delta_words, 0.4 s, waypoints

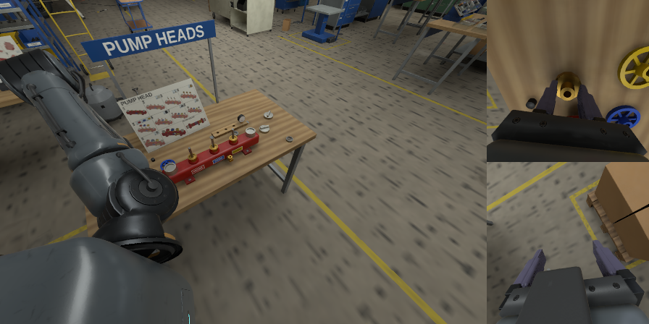R 239 747 -238, 46 88 13, 26 0 -96, 94. L -434 743 419, 0 100 0, -32 0 95, 40. Base. Head 75 52. Camera 1595, 0 78 62, 100 0 0

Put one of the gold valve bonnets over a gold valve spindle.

R right 0 L right 0 close 26 B500500500 E500500
